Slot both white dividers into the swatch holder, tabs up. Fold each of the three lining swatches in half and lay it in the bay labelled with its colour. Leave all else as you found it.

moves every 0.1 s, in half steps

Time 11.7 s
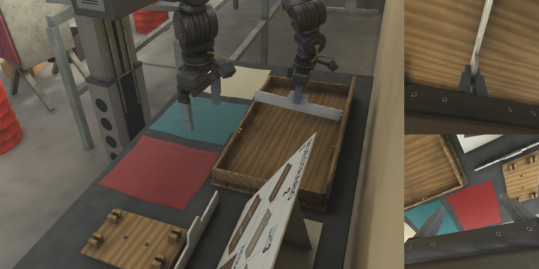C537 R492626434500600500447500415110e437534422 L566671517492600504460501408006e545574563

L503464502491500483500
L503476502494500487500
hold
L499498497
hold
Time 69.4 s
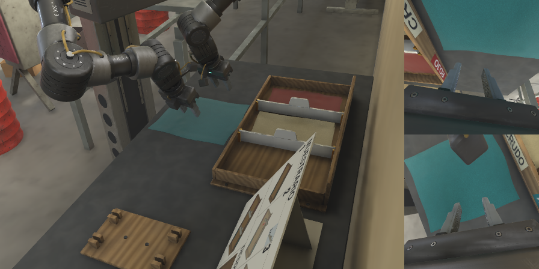C537 R479669505526588539584500445042e420593434 L505669545527588539416501555042e531568530

R474516497500468500500 L426516524500468500500
R479514500500476500500 L444512516501476503500
R490508501500486500500 L472508509499486502500
hold
L499500502500500500500
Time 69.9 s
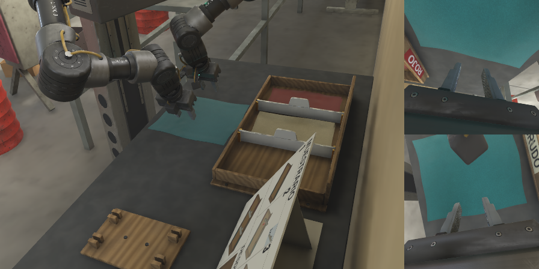C537 R475671504520588543591499458042e419592434 L495672548520588542409501542042e528574530

hold
hold
R499514502 L501516498
R500534504501502503500 L501534498502500501500
R500552507 L502550501
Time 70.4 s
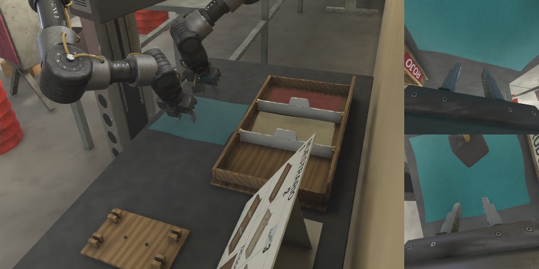C537 R475675505519588543591501458042e419594435 L495676548520588543409500542042e527576530

R500558507 L502558501500502500500
R499552506498502499500 L500552500
R498538503 L500538500
R498526503 L500524500
R502518501 L500518500
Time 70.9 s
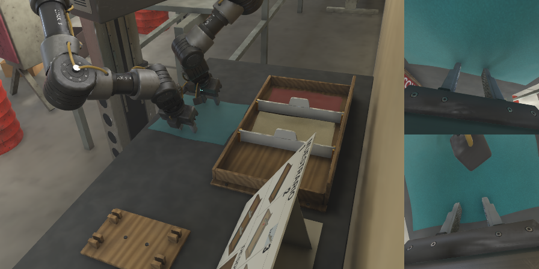C537 R475686506520588542590500457042e418601439 L496686548520588543410500543042e524585531

R502510501 L500510500
R500504500
hold
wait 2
R500504500500500500490 L500506500499500502490
R500504500500500500490 L500506500499500502490
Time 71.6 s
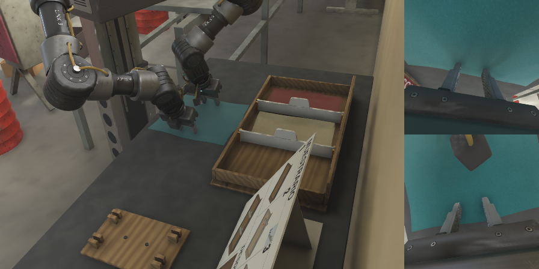C537 R475686506520588542590500457042e418602439 L496686548520588543410500543039e524585531

R500504500500500500490 L500506500500500500490
L500506500500500500490
R500504500500500500490 L500506500500500500490
R501504498500500500490 L500506500499500502490
R501504498499500502490 L502506501499500502490
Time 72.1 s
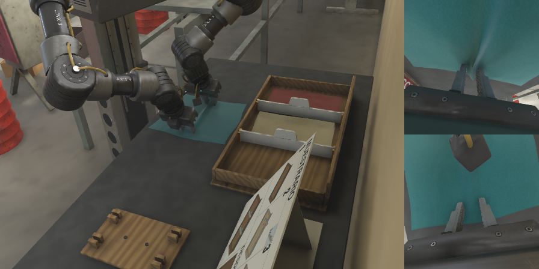C537 R475686506520588543590500457024e418602439 L495686548520588543410500543016e524585531

R501504498499500502490 L503506499498500499490
R500504500500500500490 L503506499498500499492
R500504500500500500490 L502506501500500500494
R500504500500500500493
R501504498499500502494 L503506499
